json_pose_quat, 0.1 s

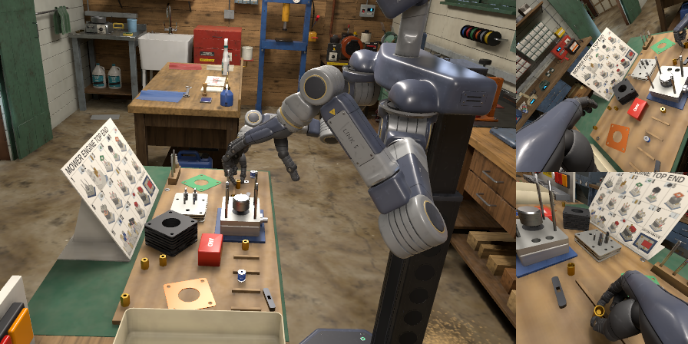R 456 -281 41, -21 36 -91, 87 50 0, 6, tips 15 32 125, 15 62 126, 7 44 74, -10 40 66, -21 39 59. L 402 296 338, 0 0 -100, -88 48 0, 96, tips 15 26 115, 21 -120 116, 4 -121 117, -13 -121 113, -29 -117 92. Base. Camera 456 1158 722, -4 -91 -41, -100 2 6
{"right": {"position": [0.456, -0.281, 0.041], "rotation": [0.184, -0.490, -0.846, -0.104], "gripper": 0.006, "thumb": [0.015, 0.032, 0.125], "index": [0.015, 0.062, 0.126], "middle": [0.007, 0.044, 0.074], "ring": [-0.010, 0.040, 0.066], "little": [-0.021, 0.039, 0.059]}, "left": {"position": [0.402, 0.296, 0.338], "rotation": [0.001, -0.510, 0.860, 0.002], "gripper": 0.096, "thumb": [0.015, 0.026, 0.115], "index": [0.021, -0.120, 0.116], "middle": [0.004, -0.121, 0.117], "ring": [-0.013, -0.121, 0.113], "little": [-0.029, -0.117, 0.092]}, "base": [0.000, 0.000, 0.000]}

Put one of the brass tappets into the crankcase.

{"right": {"position": [0.456, -0.281, 0.042], "gripper": 0.000, "thumb": [0.016, 0.043, 0.121], "index": [0.017, 0.053, 0.123], "middle": [0.007, 0.044, 0.072], "ring": [-0.010, 0.040, 0.064], "little": [-0.021, 0.039, 0.057]}}
